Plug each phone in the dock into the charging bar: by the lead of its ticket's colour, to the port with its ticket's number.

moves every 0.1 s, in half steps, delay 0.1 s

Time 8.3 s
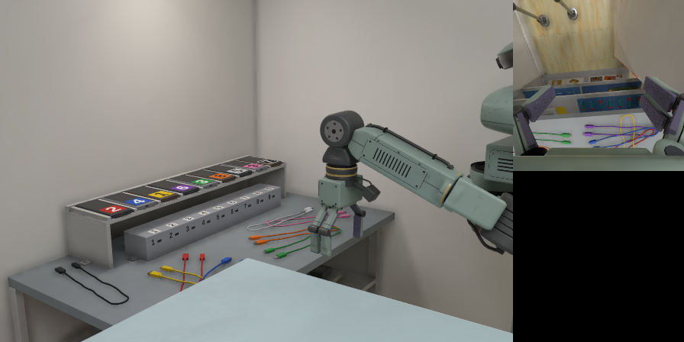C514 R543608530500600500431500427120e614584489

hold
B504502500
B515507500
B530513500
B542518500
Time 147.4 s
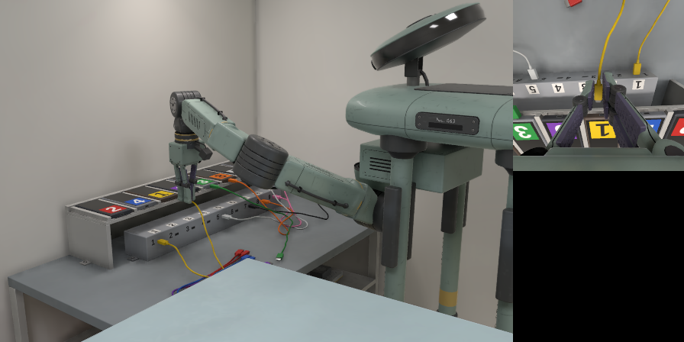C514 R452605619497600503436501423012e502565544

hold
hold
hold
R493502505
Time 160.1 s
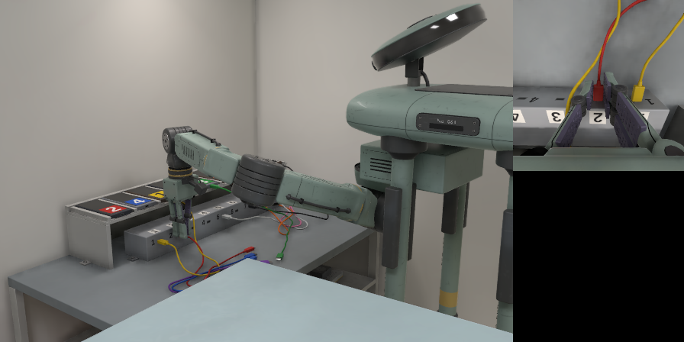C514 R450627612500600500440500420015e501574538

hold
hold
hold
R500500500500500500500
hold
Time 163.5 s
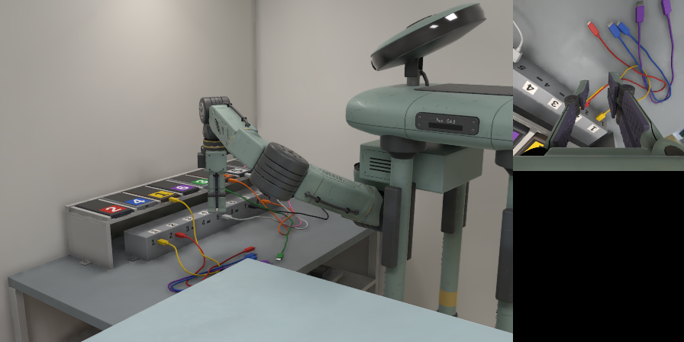C514 R475608607499600500513500401029e512567527

R544520493500462500500e509518479
R544520493500462500500e509518479
R544520493500462498500e518500481
R544520493500462498500
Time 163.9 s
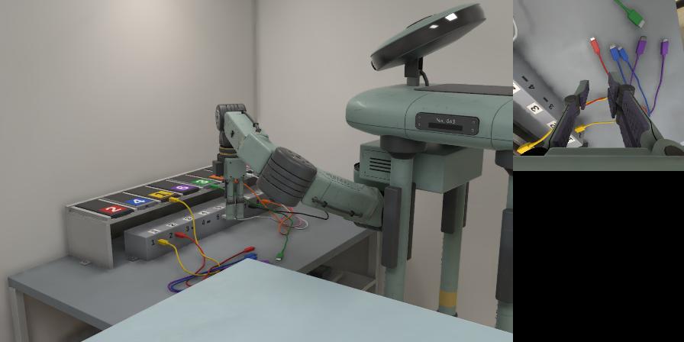C514 R486613605499600500545501411029e517569521

R544520493500462498500
R544522493500462498500e512512482
R544520493500462498500e506520483
R544520493500462498500
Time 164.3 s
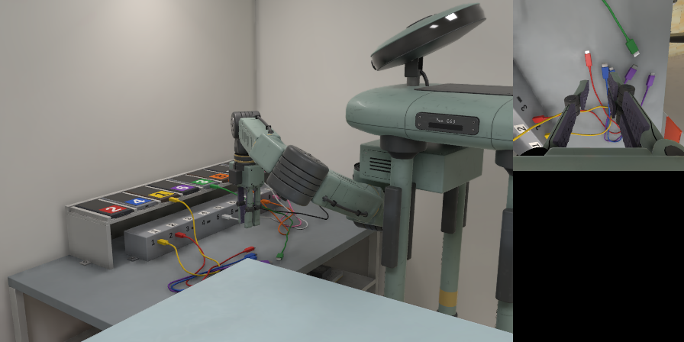C514 R496618604499600500568500427029e520570517

R544520493500462500500
R544520495500462500500
R544522493500462498500e517502487
R542522493500462498500e505520485
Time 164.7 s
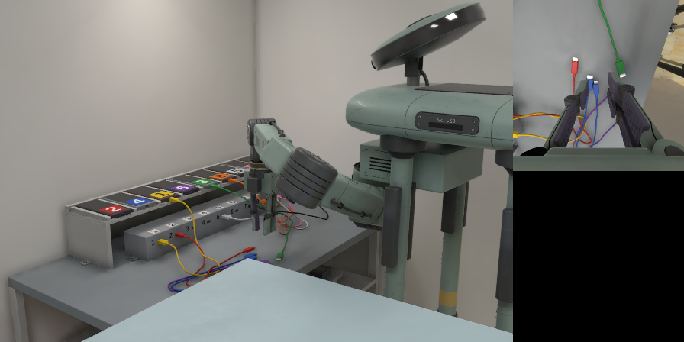C514 R506623602499600500587500450029e525568514

R540524494500464498500e509512488
R534530495500470500500
R527532498500476500500
R515520497500486498500
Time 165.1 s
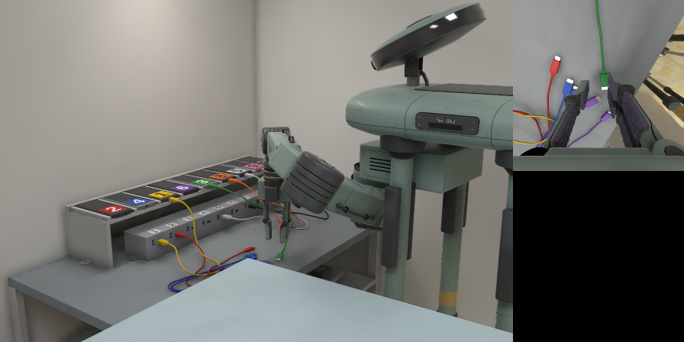C514 R513628601500600500596500471029e527569512

hold
R500500500
hold
R500504502
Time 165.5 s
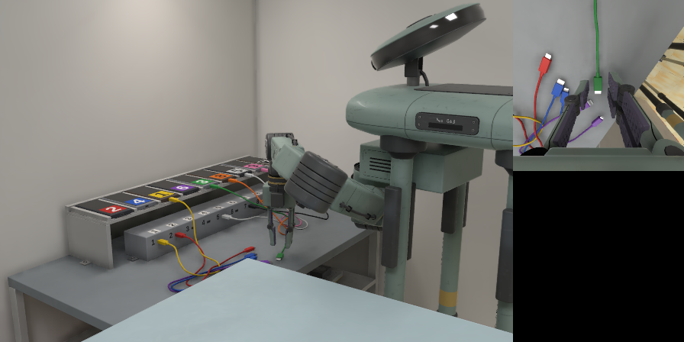C514 R515630601500600500597500477029e528569511

R500520502
R500536502
R500536500
R500526500500498502500
